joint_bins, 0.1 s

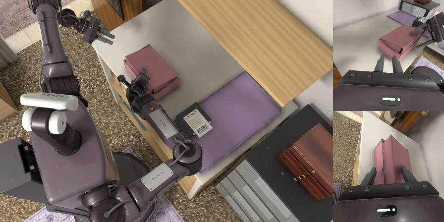R joints 82 -9 -110 91 -19 -31 -126, 364 326 104, 31 75 -59, 78 16 61, 71. L joints 156 59 105 93 80 31 -78, 317 532 153, 69 -50 -51, -59 -81 0, 22. Torso joints 688. Base. Camera 210 -328 1312, 15 34 -93, 91 -42 0

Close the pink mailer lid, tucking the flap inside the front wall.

126 128 129 126 125 132 131 163 128 128 128 128 128 128 128 52 128 128 128 128
